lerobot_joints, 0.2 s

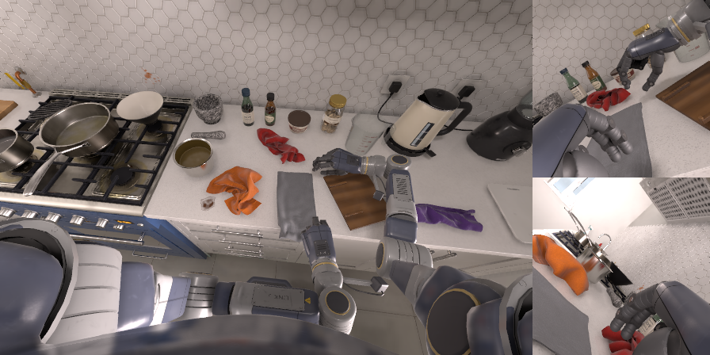R joints 28 35 -17 46 86 -92 -110, 539 -148 491, 21 62 -76, 2 77 64, 28, tips 15 25 125, 23 69 126, 6 68 126, -10 40 66, -21 39 59. L joints -67 13 -23 85 -58 -97 96, 300 -136 493, 44 -8 -90, -89 -21 -41, 28, tips 15 -25 124, 24 -68 125, 6 -68 125, -10 -40 66, -21 -39 59. Torso joints 725. Base. Head 6 57. Camera 103 4 1096, 54 5 -84, 10 -100 0
{"right_j1.pos": 27.7, "right_j2.pos": 35.0, "right_j3.pos": -16.8, "right_j4.pos": 46.2, "right_j5.pos": 86.3, "right_j6.pos": -92.2, "right_j7.pos": -109.8, "right_grip.pos": 30, "right_thumb_x.pos": 14.7, "right_thumb_y.pos": 25.1, "right_thumb_z.pos": 124.7, "right_index_x.pos": 23.5, "right_index_y.pos": 68.7, "right_index_z.pos": 125.7, "right_middle_x.pos": 6.2, "right_middle_y.pos": 68.4, "right_middle_z.pos": 125.5, "right_ring_x.pos": -9.8, "right_ring_y.pos": 40.1, "right_ring_z.pos": 66.2, "right_little_x.pos": -21.3, "right_little_y.pos": 38.7, "right_little_z.pos": 59.3, "left_j1.pos": -66.8, "left_j2.pos": 12.9, "left_j3.pos": -23.0, "left_j4.pos": 85.4, "left_j5.pos": -57.8, "left_j6.pos": -96.8, "left_j7.pos": 96.1, "left_grip.pos": 29, "left_thumb_x.pos": 14.9, "left_thumb_y.pos": -25.1, "left_thumb_z.pos": 124.4, "left_index_x.pos": 23.9, "left_index_y.pos": -68.3, "left_index_z.pos": 125.4, "left_middle_x.pos": 6.2, "left_middle_y.pos": -68.5, "left_middle_z.pos": 125.4, "left_ring_x.pos": -9.5, "left_ring_y.pos": -39.8, "left_ring_z.pos": 65.8, "left_little_x.pos": -21.4, "left_little_y.pos": -39.0, "left_little_z.pos": 59.3, "t1.pos": 725.2, "forward.pos": 0.0, "left.pos": 0.0, "turn_left.pos": 0.0, "pan.pos": 5.6, "tilt.pos": 57.3}

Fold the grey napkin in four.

{"right_j1.pos": 30.4, "right_j2.pos": 31.4, "right_j3.pos": -17.9, "right_j4.pos": 58.9, "right_j5.pos": 83.2, "right_j6.pos": -90.2, "right_j7.pos": -100.1, "right_grip.pos": 31, "right_thumb_x.pos": 14.8, "right_thumb_y.pos": 24.3, "right_thumb_z.pos": 124.7, "right_index_x.pos": 23.4, "right_index_y.pos": 68.8, "right_index_z.pos": 125.7, "right_middle_x.pos": 6.1, "right_middle_y.pos": 69.6, "right_middle_z.pos": 125.5, "right_ring_x.pos": -9.9, "right_ring_y.pos": 40.2, "right_ring_z.pos": 66.4, "right_little_x.pos": -21.0, "right_little_y.pos": 38.8, "right_little_z.pos": 59.3, "left_j1.pos": -64.0, "left_j2.pos": 9.3, "left_j3.pos": -22.3, "left_j4.pos": 95.7, "left_j5.pos": -55.6, "left_j6.pos": -91.5, "left_j7.pos": 89.1, "left_grip.pos": 31, "left_thumb_x.pos": 15.0, "left_thumb_y.pos": -24.7, "left_thumb_z.pos": 124.4, "left_index_x.pos": 23.9, "left_index_y.pos": -68.4, "left_index_z.pos": 125.4, "left_middle_x.pos": 6.2, "left_middle_y.pos": -68.6, "left_middle_z.pos": 125.4, "left_ring_x.pos": -9.6, "left_ring_y.pos": -40.0, "left_ring_z.pos": 65.8, "left_little_x.pos": -21.1, "left_little_y.pos": -39.0, "left_little_z.pos": 59.4, "t1.pos": 724.5, "forward.pos": 0.0, "left.pos": 0.0, "turn_left.pos": 0.0, "pan.pos": 5.6, "tilt.pos": 57.3}
